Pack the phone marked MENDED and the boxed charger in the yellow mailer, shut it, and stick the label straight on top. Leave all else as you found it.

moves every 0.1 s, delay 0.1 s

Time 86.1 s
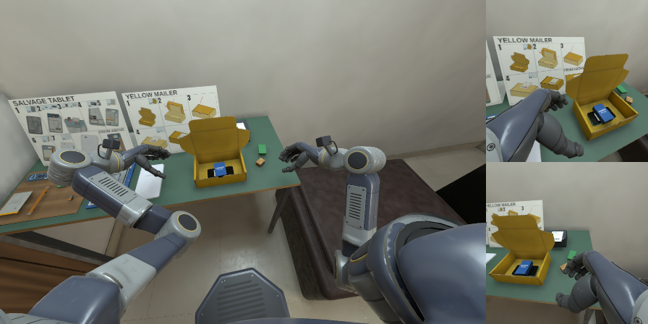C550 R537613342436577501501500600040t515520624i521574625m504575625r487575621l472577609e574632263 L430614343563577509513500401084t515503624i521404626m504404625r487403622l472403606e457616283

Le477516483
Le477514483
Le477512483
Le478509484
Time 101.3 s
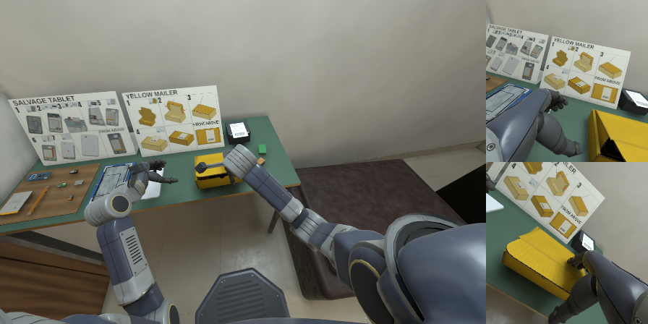C550 R489628346499600508480492598096t515487623i521605624m504607625r487607622l473602604e551627289 L431623341551568553566509425080t515500625i521406625m504406626r488405622l473405607e450637236

R501510498498501500500 L495491511495517507500
L495491512494517507500
Ri500505498 L495491512494517507500
L495491512494516507500
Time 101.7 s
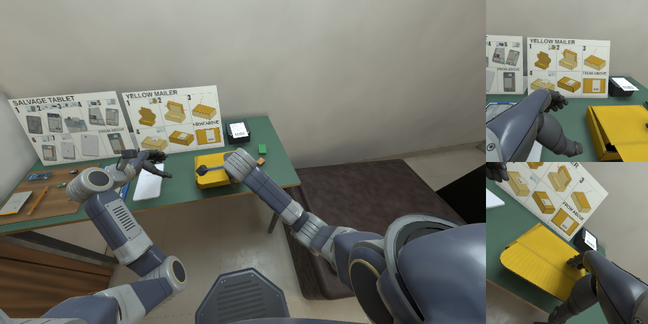C550 R489632345499600506481494598096t515487623i521602625m504606626r487607622l473602604e551628287 L429619346555578530540507409080t515500625i521406625m504406626r488405622l473405607e449632258

Ri500506498 L496491511494516507500
Ri501506497m499500500 L496491511495517508500
Ri500503499m500500499 L498493512498517508500e489481526
L502496512501516508500
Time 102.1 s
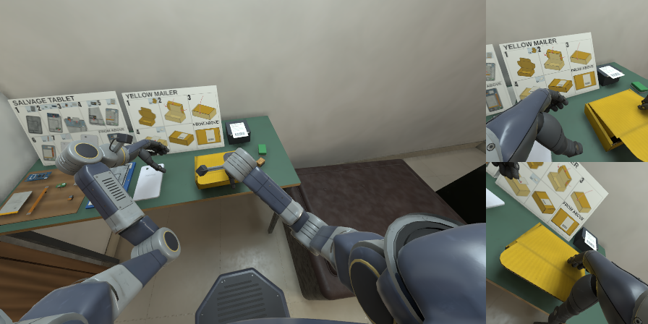C550 R489632345499600506481494598096t515487623i521606624m504606626r487607622l473602603e551628287 L426616351551586510515503401080t515500625i521406625m504406626r488405622l473405607e443624275

Ri499500500 L506499512505515509500
Ri500499500m500500501 L508500512507515510500
Ri500499500 L508501511508514509500
L508501511509514509500
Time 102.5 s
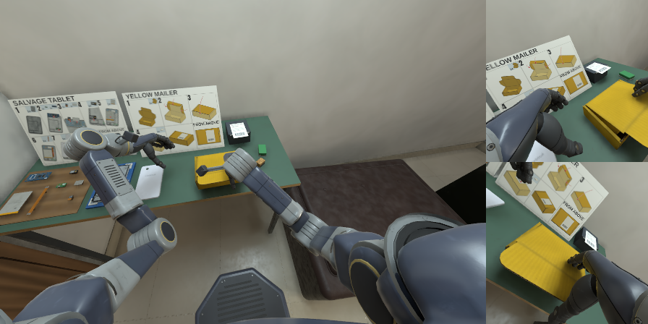C550 R489633345499600506481494598096t515487623i521605624m504606625r487607622l473602603e551628286 L428616356540591505490510401080t515500625i521406625m504406626r488405622l473405607e440620280

L508502511509514509500
L509502511508514509500
Rl499502499 L508501511508514509500
L508501511508515509500
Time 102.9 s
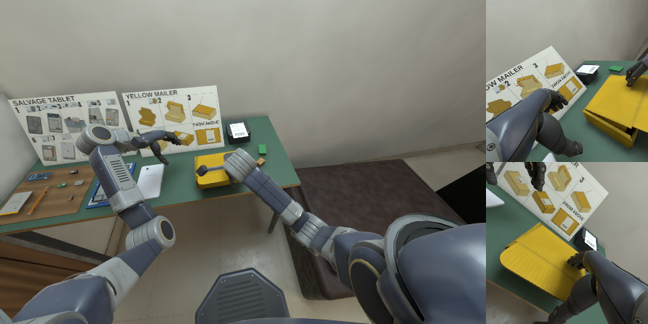C550 R489632345499600506481494598096t515487623i521605624m504606626r487607622l473602603e551628287 L432618361529595510467519408080t515500625i521406625m504406626r488405622l473405607e439619281

L508502511508515509500
L508502511508514508500
L509501511509514508500
L508502510509514509500
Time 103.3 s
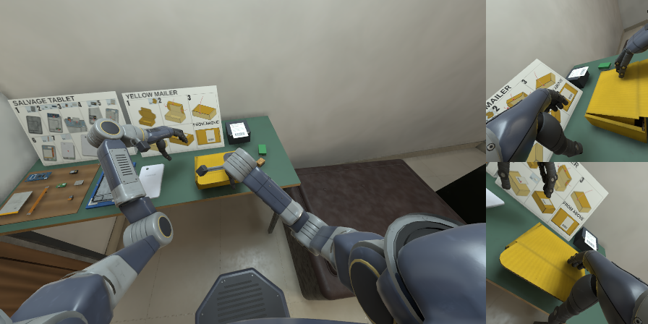C550 R489632345499600506481494598096t515487623i521605624m504606626r487607622l472604602e551628287 L434619367519597516445524420080t515500625i521406625m504406626r488405622l473405607e438617283

L508502510508515509500
L508502510508515509500
L509503511508514509500
L511505511508515508500
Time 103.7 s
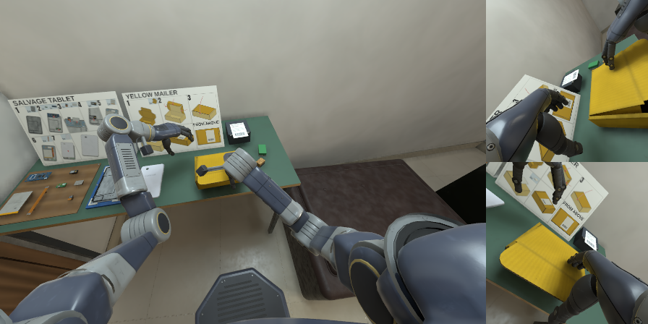C550 R489632345499600506481494598096t515487623i521605624m504606626r487607622l472604602e551628286 L438620372510596525425524438080t515500625i521406625m504406626r488405622l473405607e437614285

L517509513506516508500
Rm499500499 L523515515504516507500
L530520517503517506500
L533524518502518506500
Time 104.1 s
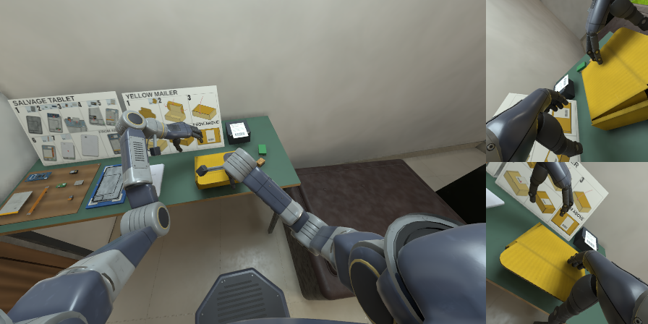C550 R489633345499600506481494598096t515487623i521605624m504607625r487607622l472604602e551628286 L446625379506595530410519460080t515500625i521406625m504406626r488405622l473405607e437611289

L533526517502517505500
L532527513502514504500
Rm500500501 L526526507501509503500
L519523502501504502500
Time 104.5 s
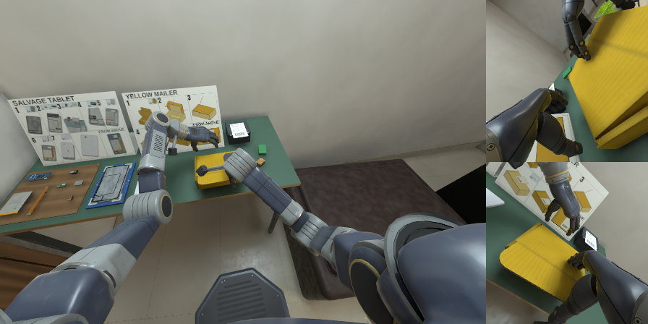C550 R489633345499600505481494598096t515487623i521605624m503607624r487607622l472604602e551628286 L460637386507595530402512483080t515500625i521406625m504406626r488405622l473405607e440603294

Rm501499501 L510516499
L504507498
hold
hold
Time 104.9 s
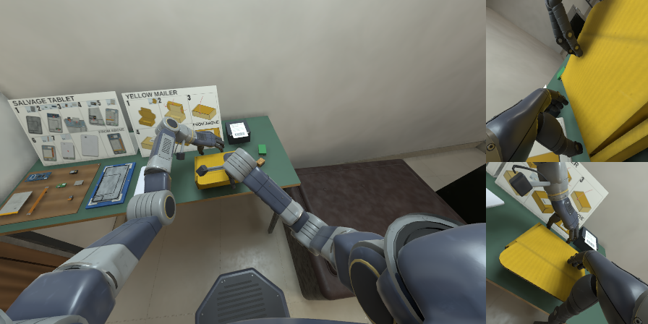C550 R489633345499600506481494598096t515487623i521605624m504607625r487607622l472604602e551628286 L463643386506595531402511485080t515500625i521406625m504406626r488405622l473405607e442604294

hold
L500500498
hold
hold
Rm500498500
hold
hold
hold
hold
hold
hold
Rm501498501
hold
hold
hold
hold
hold
hold
hold
Rm500498500
hold
hold
hold
hold
hold
hold
hold
hold
hold
hold
hold
hold
Rm501497501
hold
hold
hold
hold
hold
hold
Rm500498500
hold
hold
hold
hold
hold
hold
hold
hold
hold
Rm500497501
hold
hold
hold
hold
hold
hold
hold
hold
Rm500498500
hold
hold
hold
hold
hold
hold
hold
hold
hold
hold
hold
hold
hold
Rm501498501
hold
hold
hold
hold
hold
Rm500498500
hold
hold
hold
hold
hold
hold
hold
hold
hold
hold
hold
hold
hold
hold
hold
Rm500498501
hold
hold
hold
Rm500498500
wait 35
L502499494
